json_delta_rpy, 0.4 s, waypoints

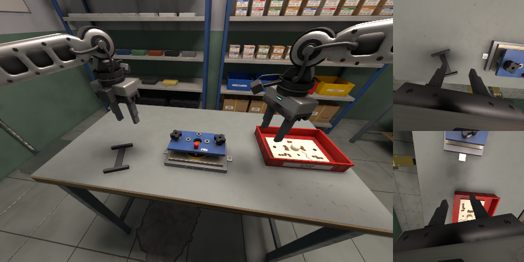R 425 -213 152, 0 0 -100, 97 24 0, 52. L 481 239 152, 0 0 -100, -25 -97 0, 52. Base. Head 1 40. Camera 125 2 400, 76 2 -64, 2 -100 0

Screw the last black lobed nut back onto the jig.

{"done": true}
